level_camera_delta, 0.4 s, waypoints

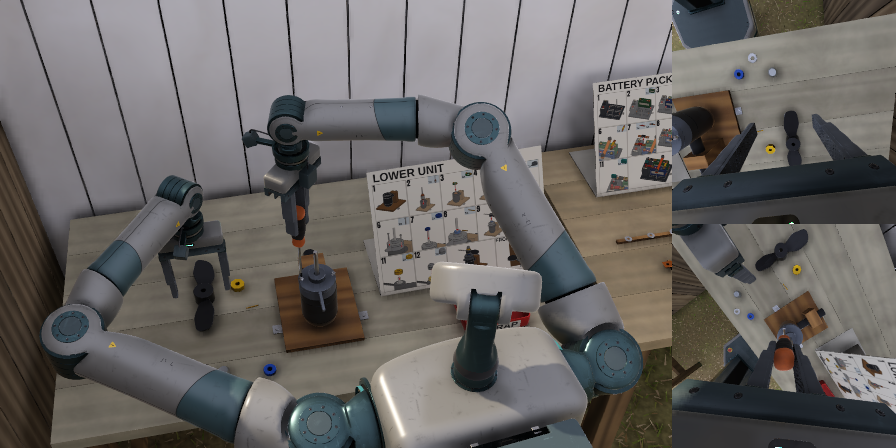R -113 1113 1137, -1 100 0, 51 0 86, 29. L -327 1259 1100, 0 100 0, -98 0 -18, 98. Camera 2287, -2 70 71, 100 3 0

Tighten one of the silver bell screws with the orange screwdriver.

R499500503500385500472 L500500500
